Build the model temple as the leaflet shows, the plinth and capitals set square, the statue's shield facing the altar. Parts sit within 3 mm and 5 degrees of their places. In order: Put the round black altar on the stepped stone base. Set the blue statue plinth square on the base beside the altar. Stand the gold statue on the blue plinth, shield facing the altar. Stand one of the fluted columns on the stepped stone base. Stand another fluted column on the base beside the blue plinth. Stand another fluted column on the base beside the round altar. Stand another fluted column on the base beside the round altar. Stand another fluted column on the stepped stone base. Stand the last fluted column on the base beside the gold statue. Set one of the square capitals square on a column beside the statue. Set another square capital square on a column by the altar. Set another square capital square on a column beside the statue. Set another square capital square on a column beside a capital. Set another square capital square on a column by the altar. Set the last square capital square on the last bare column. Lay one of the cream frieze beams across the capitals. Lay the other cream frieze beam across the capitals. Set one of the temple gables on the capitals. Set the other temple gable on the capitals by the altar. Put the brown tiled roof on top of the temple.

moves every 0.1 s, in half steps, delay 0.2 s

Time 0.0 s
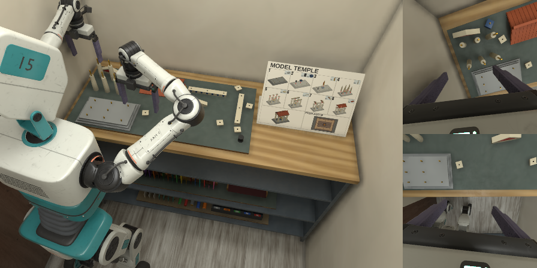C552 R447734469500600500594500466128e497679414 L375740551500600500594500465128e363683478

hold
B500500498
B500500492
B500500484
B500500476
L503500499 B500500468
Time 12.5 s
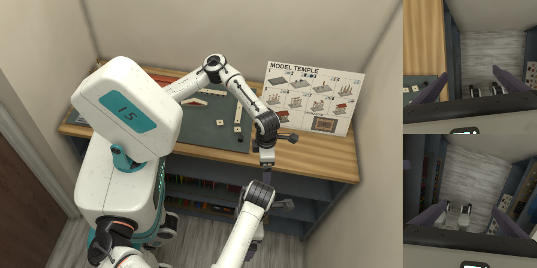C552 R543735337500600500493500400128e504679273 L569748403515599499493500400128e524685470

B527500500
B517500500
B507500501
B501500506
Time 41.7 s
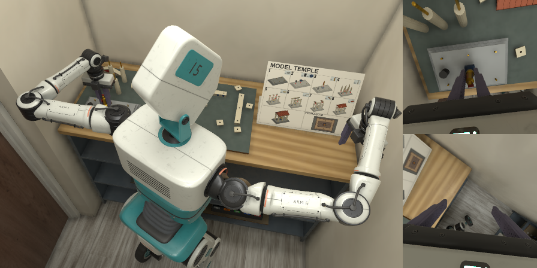C552 R640730404509600502525500403128e605694341 L397773508500600500598500482023e358706444

L500508500
L500510500
L500510500
L500508500
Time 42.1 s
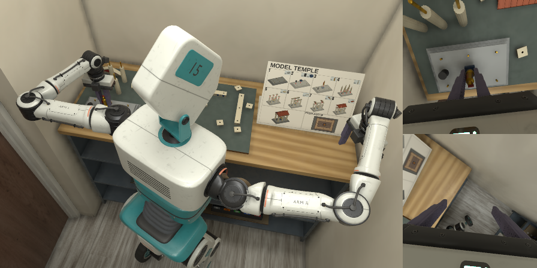C552 R640730404509600502525500403128e605694341 L397775508500600500598500482023e358706444

L500508500
L500506500
L500506500
hold
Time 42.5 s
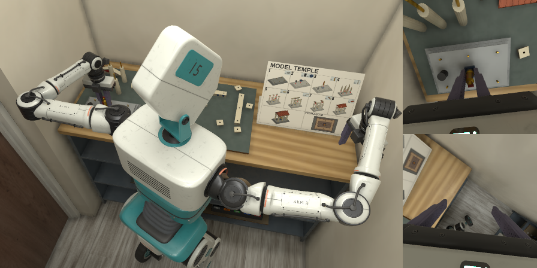C552 R640730404509600502525500403128e605694341 L397776508500600500598500482023e358706444

hold
L500500500
hold
hold
hold
L499502502500500500511
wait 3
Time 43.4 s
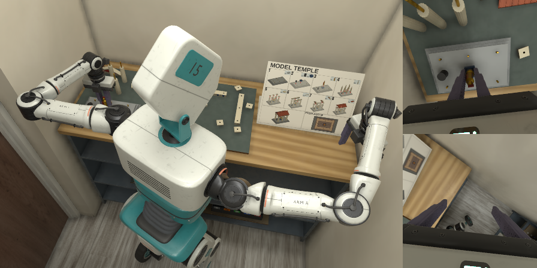C552 R640730404509600502525500403128e605694341 L397776508500600500598500482023e358706444

L500500500
hold
hold
L500494500
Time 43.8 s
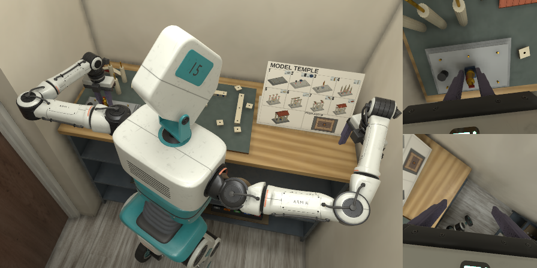C552 R640730404509600502525500403128e605694341 L396776508500600500598500482034e358706444

L500480500
L501454498
L501430498
L500416500
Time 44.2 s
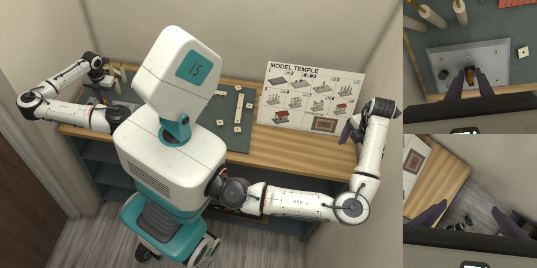C552 R640730404509600502525500403128e605694341 L396774508500600500598500482034e358706444

L502418508500504500500
L505438525502516501500e508484532
L509462547503530499508e512482544
L513484571504546498500
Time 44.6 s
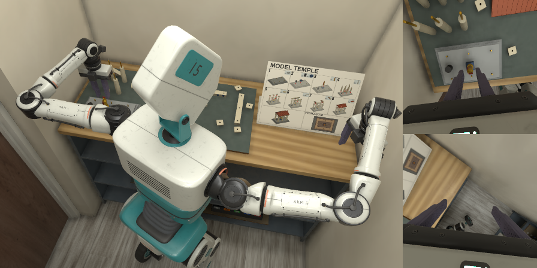C552 R640730404509600502525500403128e605694341 L397757509500600500598500481034e358705446

L516496588507558497500
L519500597508564496500
L518500596508562496500
L515500585508556496500
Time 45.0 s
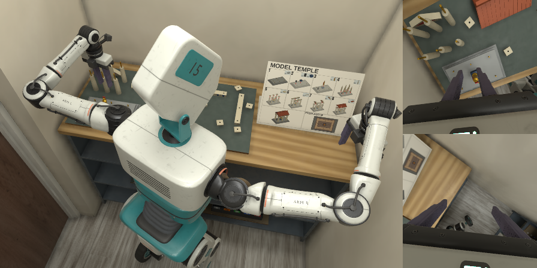C552 R640730404509600502525500403128e605694341 L399752523502600503587499451042e362704458

L513502567507544497500
L509502540504526498500
L504500519503512499500
hold
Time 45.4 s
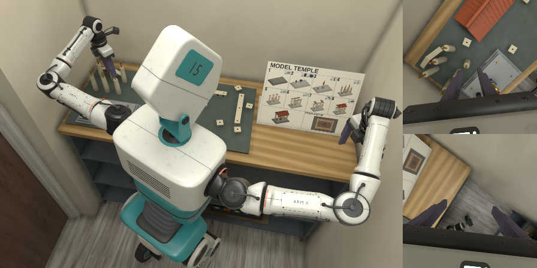C552 R640730404509600502525500403128e605694341 L403752541508600505560499420042e368707472

L499500502503500499500
hold
hold
L502506501
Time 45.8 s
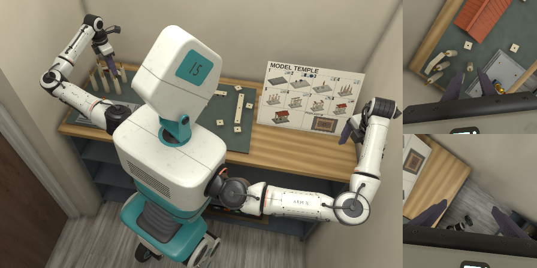C552 R640730404509600502525500403128e605694341 L403752543509599506555500417042e369707473

L502516501
L500536500
L500554500
L500566500
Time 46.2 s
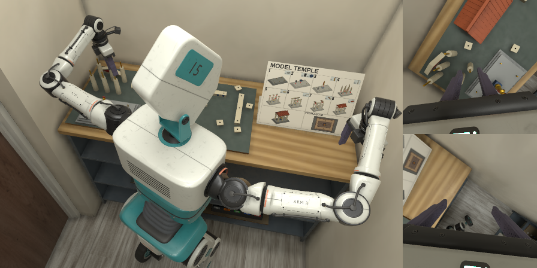C552 R640730404509600502525500403128e605694341 L404754543509599506555500417042e369707473

L500568500
L500566500
L500560500
L500542500
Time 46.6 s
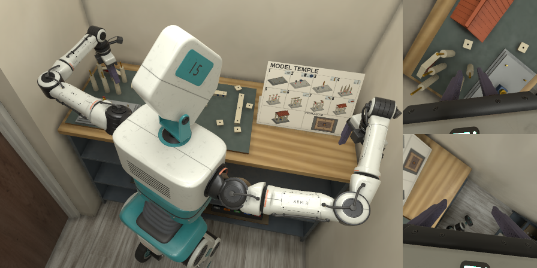C552 R640730404509600502525500403128e605694341 L403767543509599506556500417042e368707471

L500522500500500500470
L500510500
hold
hold
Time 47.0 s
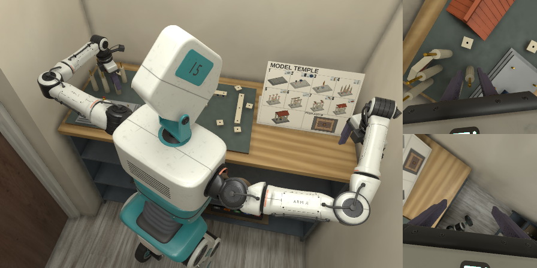C552 R640730404509600502525500403128e605694341 L403777543509599505555500417042e367706471

hold
hold
L500498500
L500492500
L501482498
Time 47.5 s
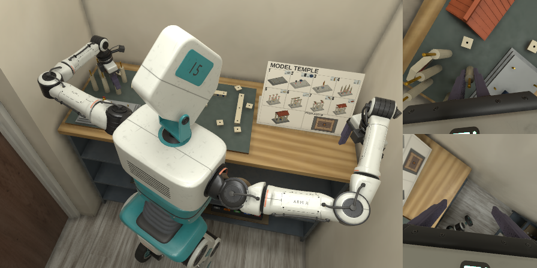C552 R640730404509600502525500403128e605694341 L403778543509599505555500417022e368706471

L504466493
L510452485
L523452462
L537462438e482496466
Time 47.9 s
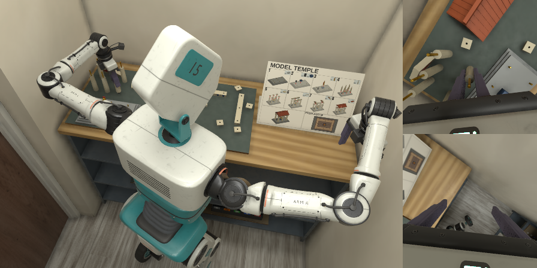C552 R640730404509600502525500403128e605694341 L404772542509599506556500417022e367706470

L547480419e481496461
L553494410
L549500415
L541500431
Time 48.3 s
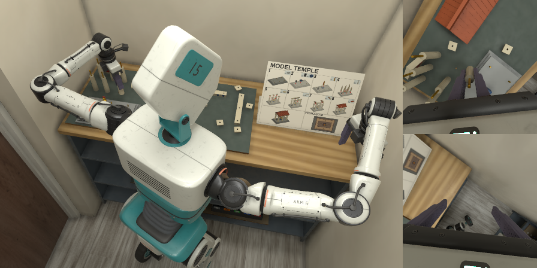C552 R640730404509600502525500403128e605694341 L413765528508599507556501417022e364705464

L526502457
L513502477
hold
hold
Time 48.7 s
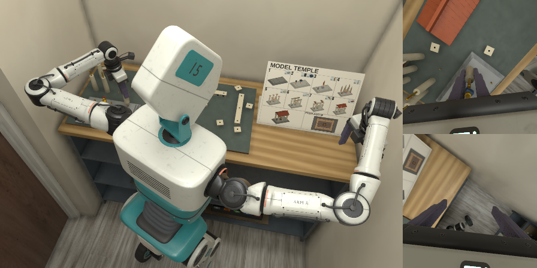C552 R640730404509600502525500403128e605694341 L420765516508599506556500417022e362703458

hold
L500502500
L500504500
L500508500
L500508500
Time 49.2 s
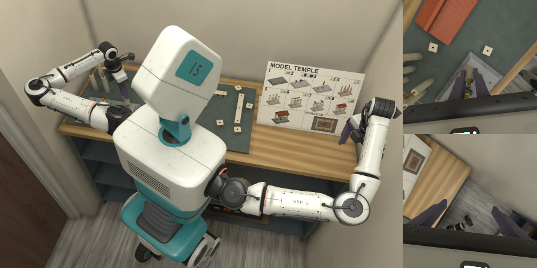C552 R640730404509600502525500403128e605694341 L420766515509599505556500417022e362703458

L498508499
L498510499
L500510500
L500510500
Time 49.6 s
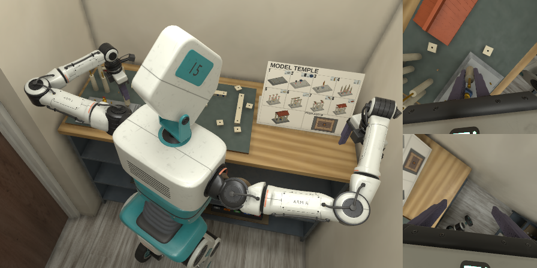C552 R640730404509600502525500403128e605694341 L420767515509599505556500417022e362703457

L500510500
L500510500
L500510500
L500510500
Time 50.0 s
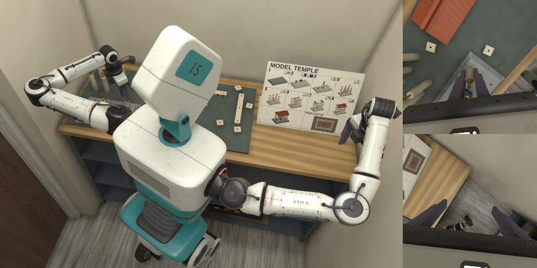C552 R640730404509600502525500403128e605694341 L420770515509599506555500417022e362702457

L500506500
L500502500
hold
hold
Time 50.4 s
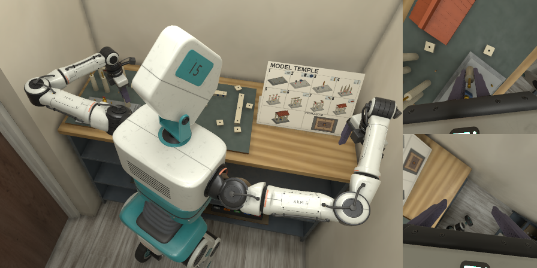C552 R640730404509600502525500403128e605694341 L420772515509599506555500417022e362702457

L500504500500500500513
hold
hold
hold
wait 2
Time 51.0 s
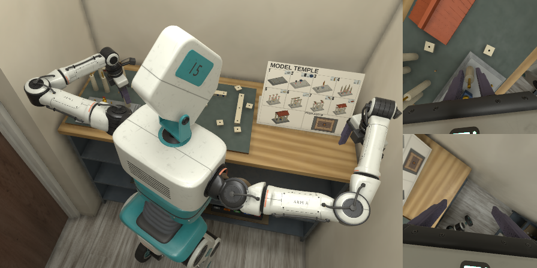C552 R640730404509600502525500403128e605694341 L420772515509599506555500417035e362702457

L500496500
L500490500
L500470500
L500446500
L500426500e502510508
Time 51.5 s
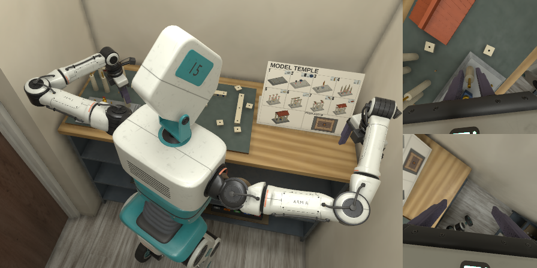C552 R640730404509600502525500403128e605694341 L420771515509599506555500417035e362702457

L499414502e503514514
L491420511
L476442522
L456466545500500500507
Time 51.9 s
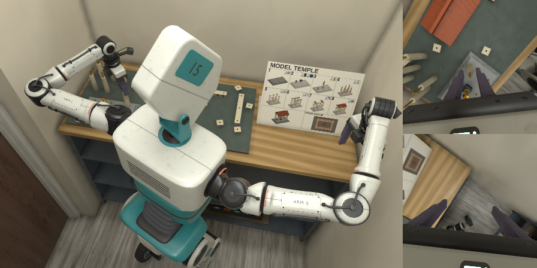C552 R640730404509600502525500403128e605694341 L420756515509599506555500417035e362704459

L433486568
L418496583
L411502587
L416510583
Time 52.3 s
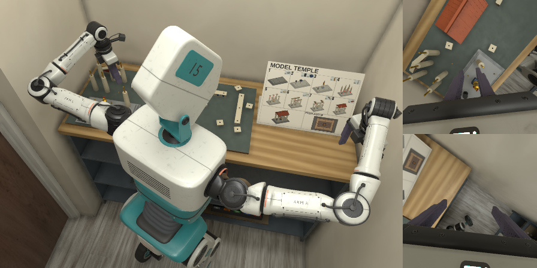C552 R640730404509600502525500403128e605694341 L411747524509599506556500417035e363704462

L424520574
L443526556
L466524533
L484516516
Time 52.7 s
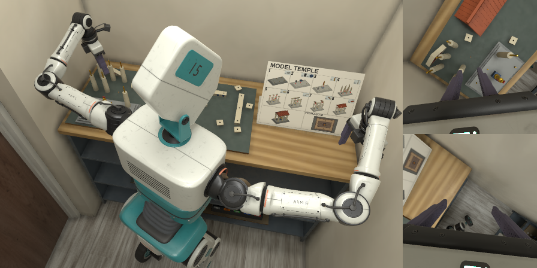C552 R640730404509600502525500403128e605694341 L393749542510599505555499417042e367706470

L494508506
hold
hold
hold
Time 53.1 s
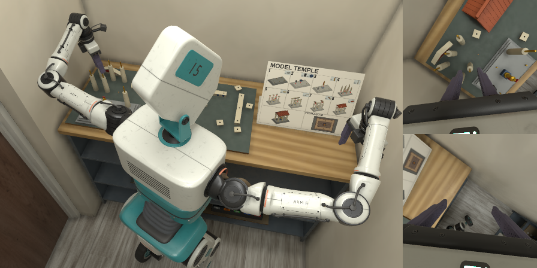C552 R640730404509600502525500403128e605694341 L388752546509599506555500417042e368706472

L502506501
L502516501
L502536501
L500554500
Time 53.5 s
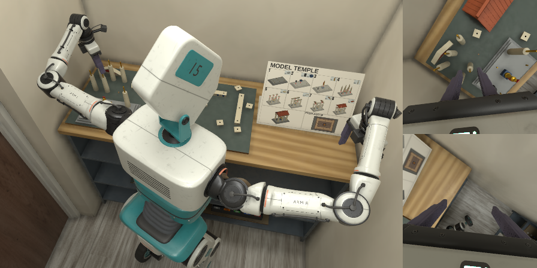C552 R640730404509600502525500403128e605694341 L388754546509599506556500417042e368706471

L500564500
L500568500
L500566500
L500560500
